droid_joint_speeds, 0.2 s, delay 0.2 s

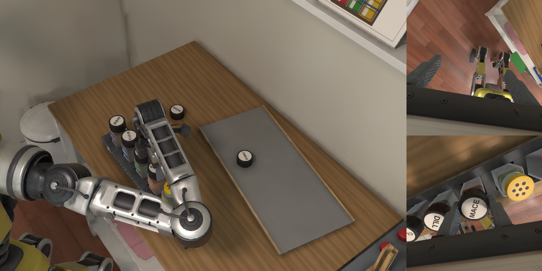R joints 132 96 -115 138 -80 104 -89, 260 -341 939, 0 0 -100, -73 -69 0, 47. L joints -13 139 42 98 141 -99 37, 348 249 1169, 0 0 -100, 0 -100 0, 110. Torso joints 337. Base. Camera -479 -719 1973, 64 21 -74, 31 -95 0

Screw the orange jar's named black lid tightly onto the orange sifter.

[0.39, 0.03, -0.38, 0.01, -0.03, 0.04, 2.19, 0.61, 0.00, 0.00, 0.00, 0.01, 0.00, 0.00, 0.00, 0.00, 0.002, 0.000, 0.000, 0.00]
